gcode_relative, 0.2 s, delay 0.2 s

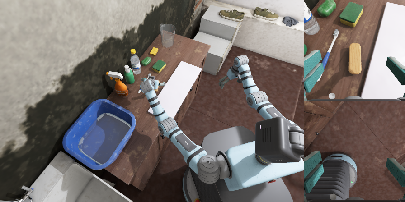R 553 -213 5, 0 0 -100, 0 -100 0, 120. L 653 297 103, 61 -30 -73, -43 -90 0, 120. Camera -51 423 1063, 51 -7 -86, -25 -97 -7

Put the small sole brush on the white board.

T1 G91 G1 X0.4 Y-0.1 Z-3.7 A0.0 B0.0 C0.0 S120.0
T2 G91 G1 X-1.1 Y0.0 Z-3.8
